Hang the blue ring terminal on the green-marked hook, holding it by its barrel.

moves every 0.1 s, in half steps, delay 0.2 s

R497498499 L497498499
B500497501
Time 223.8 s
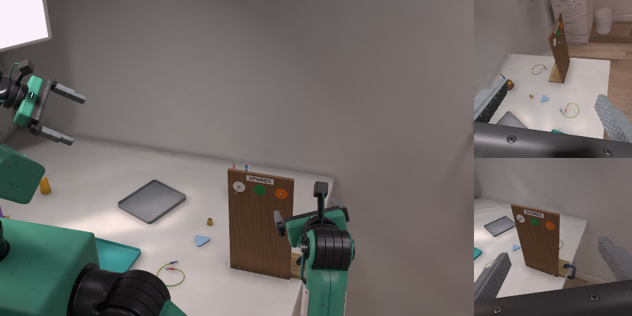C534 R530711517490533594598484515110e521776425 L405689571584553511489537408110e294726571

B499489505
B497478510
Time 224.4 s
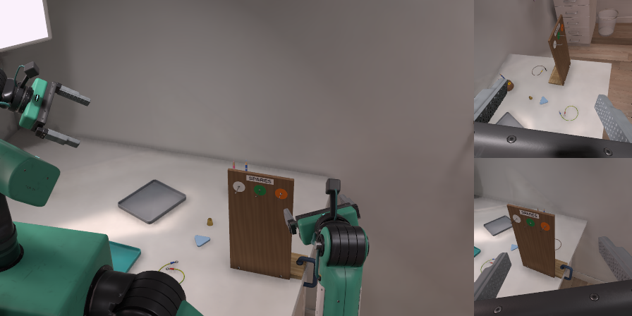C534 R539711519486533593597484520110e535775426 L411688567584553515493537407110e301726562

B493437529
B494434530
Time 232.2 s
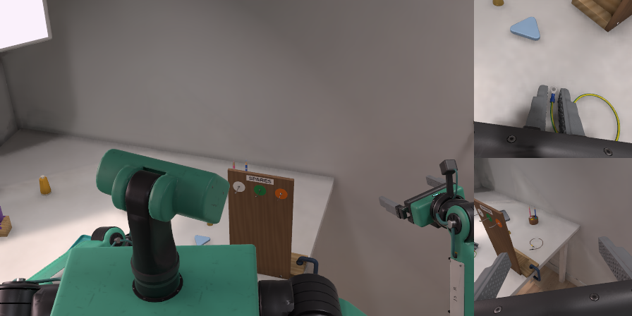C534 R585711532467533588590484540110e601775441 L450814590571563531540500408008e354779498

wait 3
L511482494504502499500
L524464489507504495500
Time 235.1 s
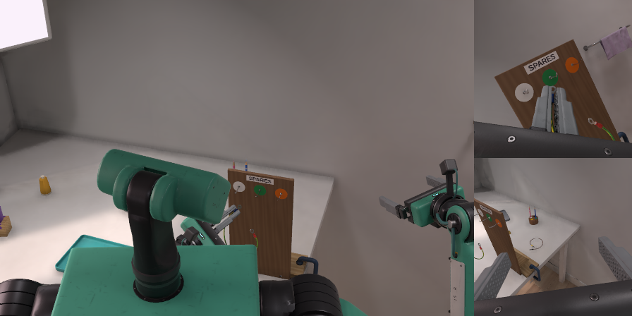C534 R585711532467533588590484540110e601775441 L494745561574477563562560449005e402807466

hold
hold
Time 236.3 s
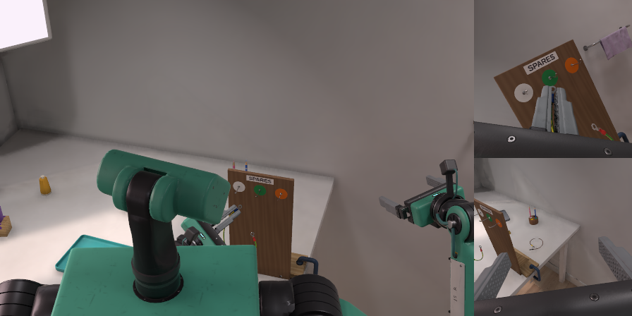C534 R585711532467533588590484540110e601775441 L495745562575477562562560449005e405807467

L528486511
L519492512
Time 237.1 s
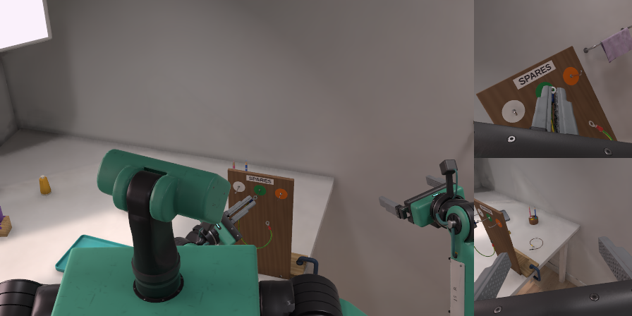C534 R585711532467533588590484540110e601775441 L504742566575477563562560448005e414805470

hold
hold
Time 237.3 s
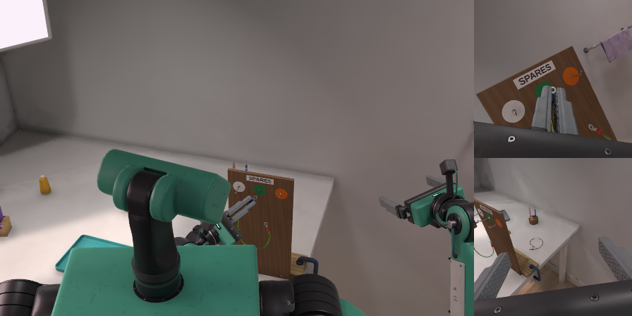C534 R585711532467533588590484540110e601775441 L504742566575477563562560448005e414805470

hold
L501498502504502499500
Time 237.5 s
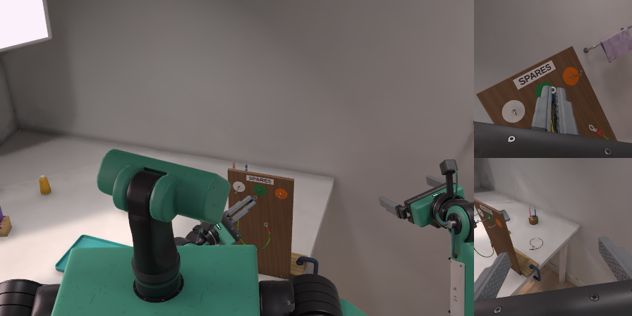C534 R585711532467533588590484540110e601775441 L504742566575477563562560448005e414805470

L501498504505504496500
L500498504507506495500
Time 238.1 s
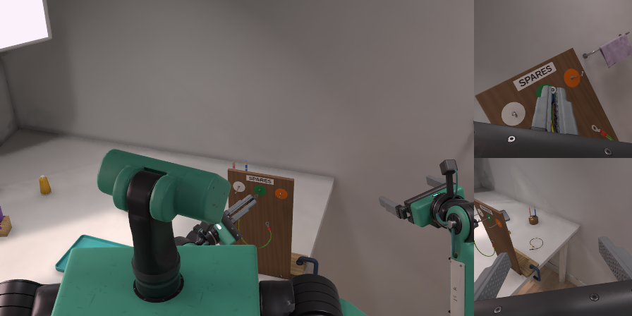C534 R585711532467533588590484540110e601775441 L504743568576472558562560449005e405804478

L498502505
L500502504
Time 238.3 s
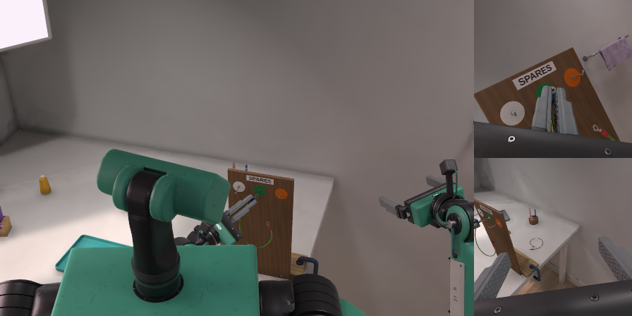C534 R585711532467533588590484540110e601775441 L505743568576470557562560449005e404803479

L500500506
L500500506
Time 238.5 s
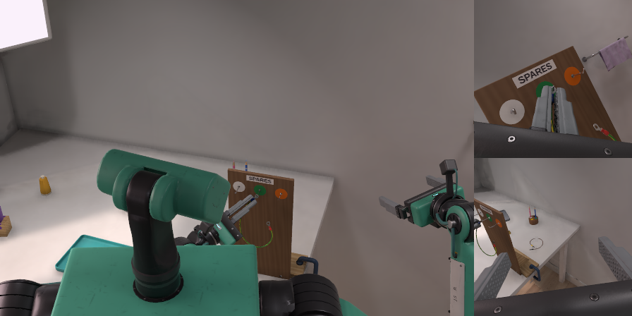C534 R585711532467533588590484540110e601775441 L505744569577470557561560449005e402803480

L500498504
hold
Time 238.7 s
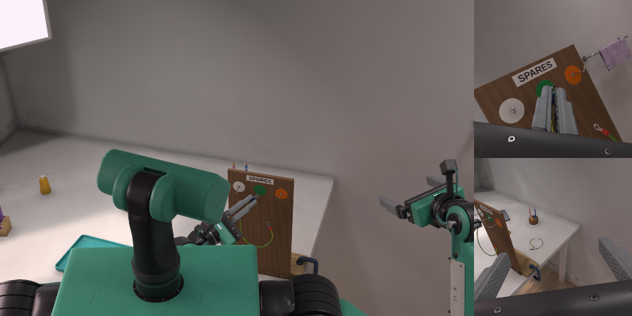C534 R585711532467533588590484540110e601775441 L505744570577470557561560449005e402802481

hold
hold
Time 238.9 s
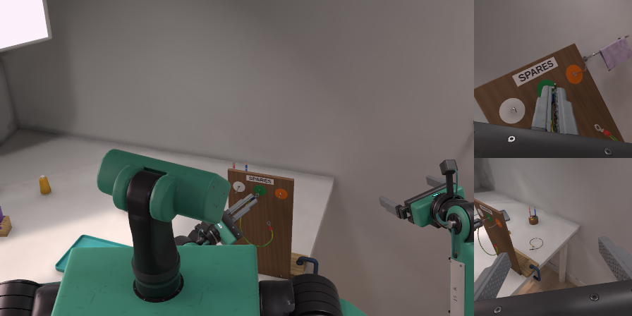C534 R585712532467533588590484540110e601775441 L505744571577470557561560449005e402802482

hold
hold
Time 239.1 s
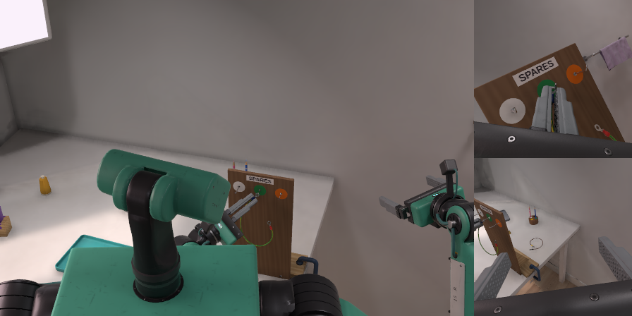C534 R585711532467533588590484540110e601775441 L505744571577470557561560449005e402802482

L499500496
hold
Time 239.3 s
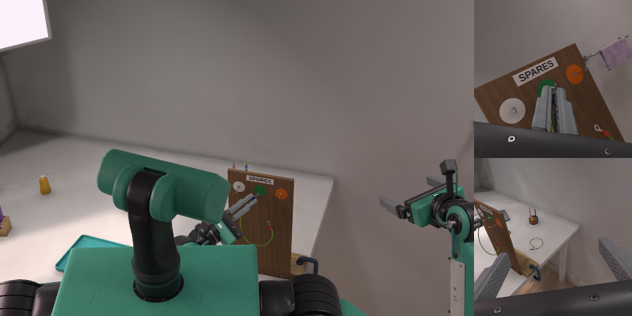C534 R585711532467533588590484540110e601775441 L505744571577470557561560449005e402802482

hold
hold
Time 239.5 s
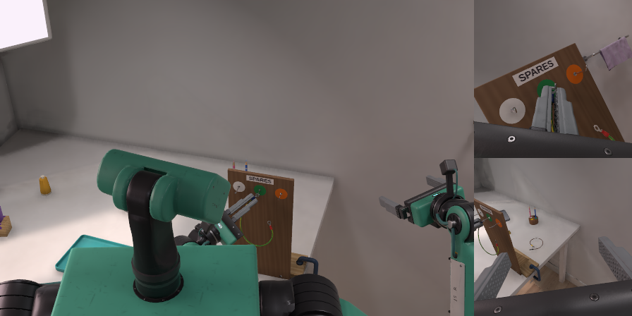C534 R585711532467533588590484540110e601775441 L505744571577470557562560449005e402802482

hold
L497498499500500500519
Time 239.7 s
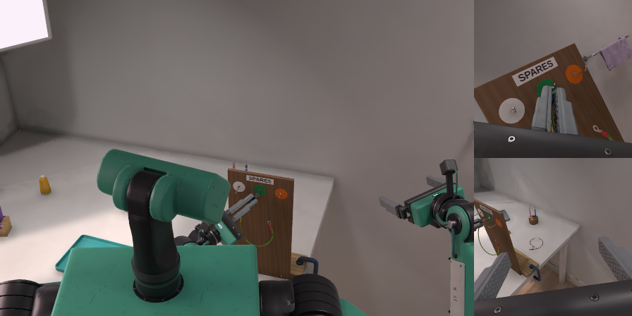C534 R585711532467533588590484540110e601775441 L505744570577470557562560449005e402802482

hold
hold
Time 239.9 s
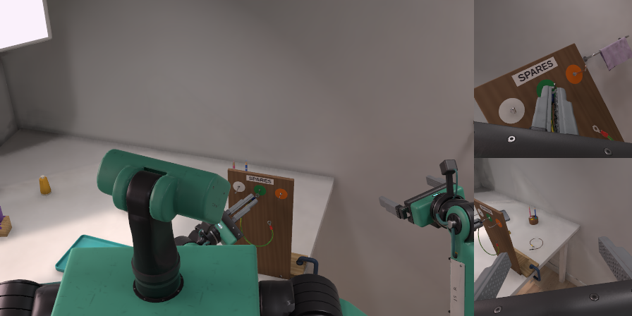C534 R585711532467533588590484540110e601775441 L505744570577470557562560449005e402802482

hold
L495498493
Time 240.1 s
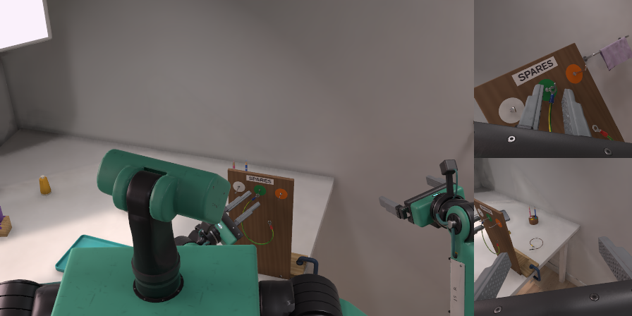C534 R585712532467533588590484540110e601775441 L505744571577470557562560449024e402802482

L492500486
L486500475
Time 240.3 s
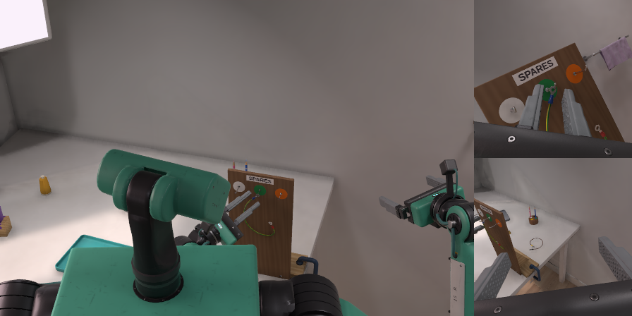C534 R585712532467533588590484540110e601775441 L505744571577470557562560449024e402802482

L479500461
L467504448502500499521
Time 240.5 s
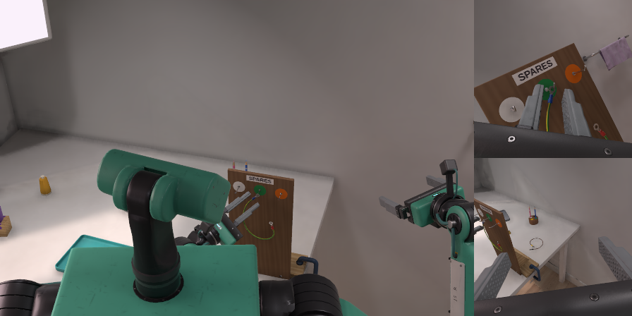C534 R585712532467533588590484540110e601775441 L505744569577470557562560449024e402802481

L458506441
L455508442499500498533
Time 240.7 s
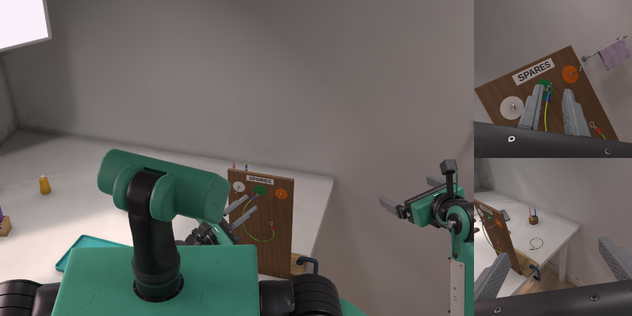C534 R585712532467533588590484540110e601775441 L503745566577470557562560449024e401804477

L460508451
L469504463
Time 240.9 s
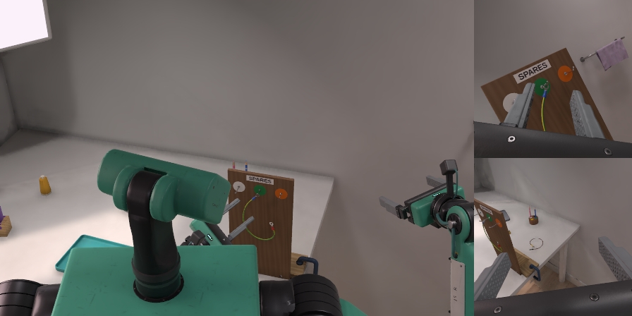C534 R585711532467533588590484540110e601775441 L497746558576469557562560449055e395807468

L477502474
L485500484
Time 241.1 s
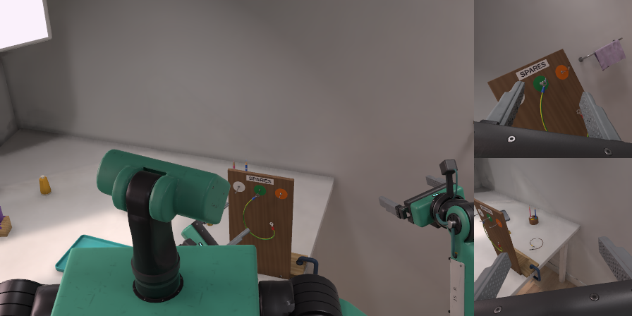C534 R585711532467533588590484540110e601775441 L493747553576469557562560449069e392808463

L493500492
hold
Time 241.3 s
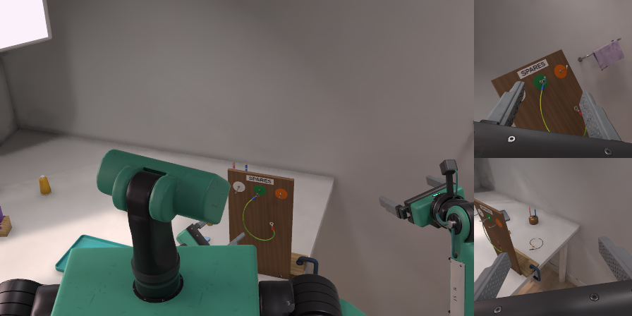C534 R585711532467533588590484540110e601775441 L491747551576469557562560449069e391808462

hold
hold
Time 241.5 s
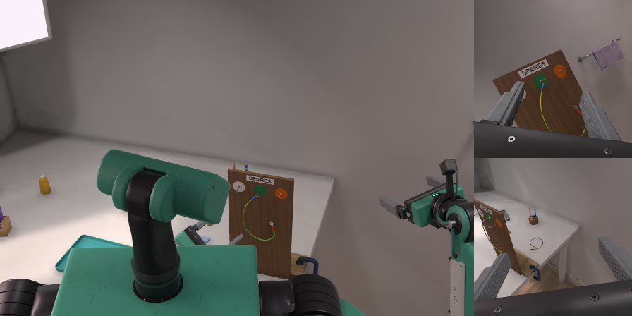C534 R585711532467533588590484540110e601775441 L491747551576469557562560449069e390808462

hold
hold
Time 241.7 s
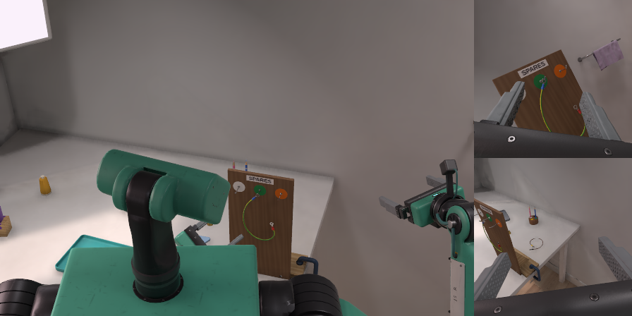C534 R585712532467533588590484540110e601775441 L491747551576469557562560449069e390808462

hold
hold
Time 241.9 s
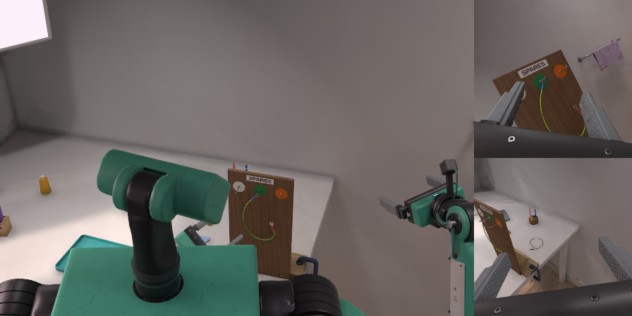C534 R585711532467533588590484540110e601775441 L491747551576469557562560449069e390808462

hold
hold
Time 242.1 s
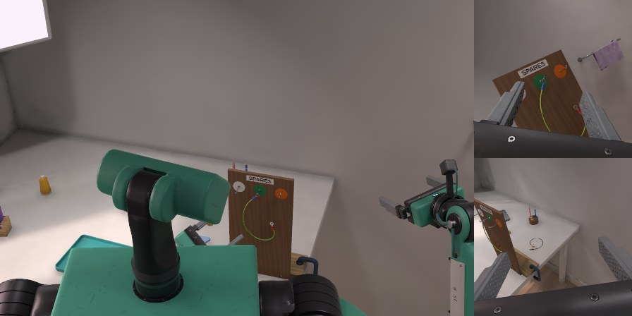C534 R585711532467533588590484540110e601775441 L491747551576469557562560449069e390808462

hold
hold
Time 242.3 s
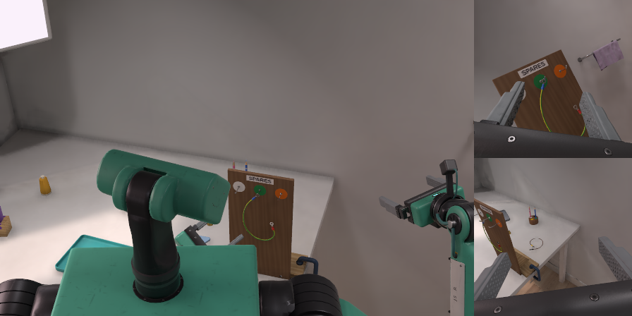C534 R585711532467533588590484540110e601775441 L491747551576469557562560449069e390808462

hold
hold
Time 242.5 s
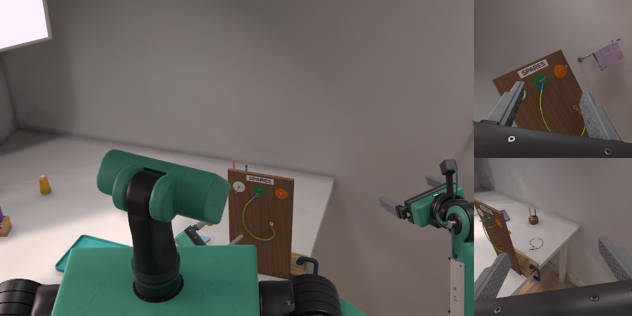C534 R585711532467533588590484540110e601775441 L491747551576469557562560449069e390808462

done
